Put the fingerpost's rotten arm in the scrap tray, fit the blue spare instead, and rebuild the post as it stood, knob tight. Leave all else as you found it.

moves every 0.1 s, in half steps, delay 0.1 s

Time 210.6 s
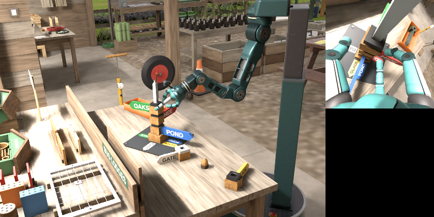C522 R494665682439566544557498582065t500420652i519511652m483510652e593658694

R556528412501462487500
R559538403503454484500
R558540399503452484500
R557542397501450487500
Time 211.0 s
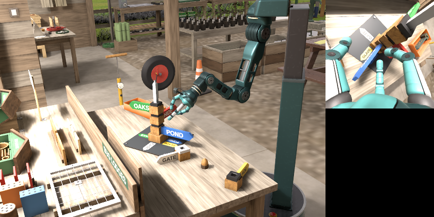C522 R508670661436572526529491595065t500421652i519511652m482510652e598659693

R560542398502448489500
R562540399501448491500
R562538399499450492500
R565536400497452493500
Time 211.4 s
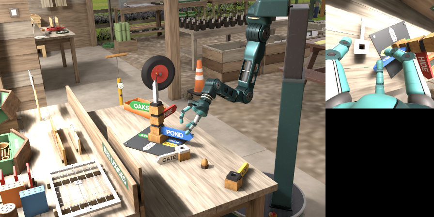C522 R521679638436576502490489599065t500421652i519511652m482510652e603660692

R567534402497452493500
R567532402495452493500
R567530402494454496500
R570528403492456497500
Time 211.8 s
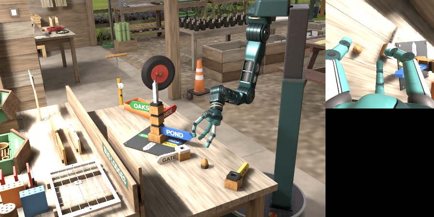C522 R534686618442579482460491591065t500421652i519511652m482510652e605660689

R573526404492458497500
R572526402492460497500
R571526405491462499500
R566526409491468499500
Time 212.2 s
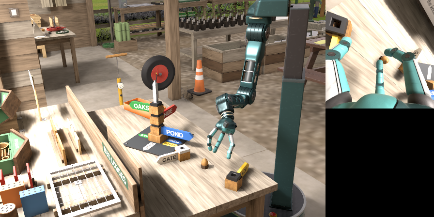C522 R552692593454578459430497572065t500421652i519511652m482510652e605659684

R558524416492472501500
R540522436494480500500
R521520460496488500500
R508510482
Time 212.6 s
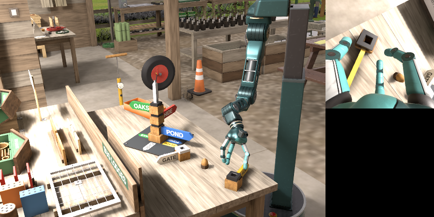C522 R563698577462576447419500558065t500421652i519511652m482510652e604656676

R502504495
hold
hold
R497516497
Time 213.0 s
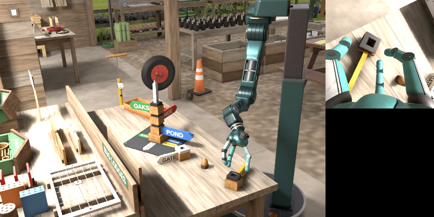C522 R564699575463576446418500557065t500421652i519511652m482510652e604655674

R495534491
R491542486
R491544486
R491540486500498500500
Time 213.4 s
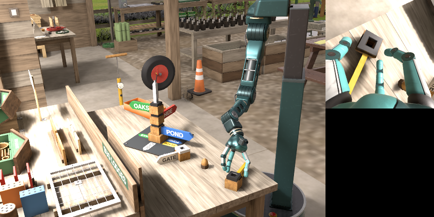C522 R563706573463576446418500557065t500421652i519511652m482510652e603654672

R492536486
R496528484
R501522487
R502512493
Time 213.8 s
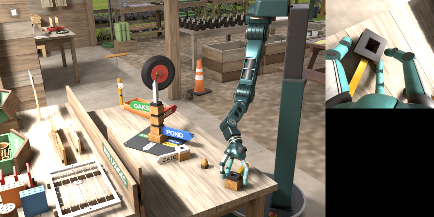C522 R561713570463576446418500557065t500421652i519511652m482510652e600650667

R501502497
hold
hold
Rt500511501i493496500m506497500
Rt500533503
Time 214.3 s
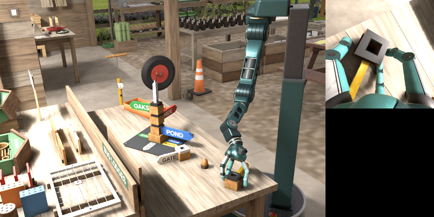C522 R562714569463576446417500556065t500421652i519511652m482510652e599649665

Rt500534503
Rt500534499m503498500
Rt500534496i495497498m506497499
Ri492495497m509495498
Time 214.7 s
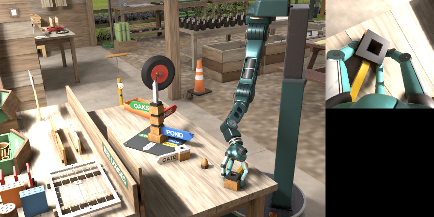C522 R562714569463576446417500556047t500440655i515509654m485509653e599649665

Ri489494495m512493496
Ri486492493m515491493
Ri484491491m517490490
Ri482490490
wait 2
R497484503
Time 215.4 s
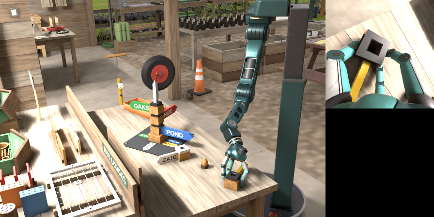C522 R562714569463576446418500557045t500440655i514508654m486508654e599649665

R495466508500502500500
R485450523498508501500
R473442542500514500500
R463434559500518500500
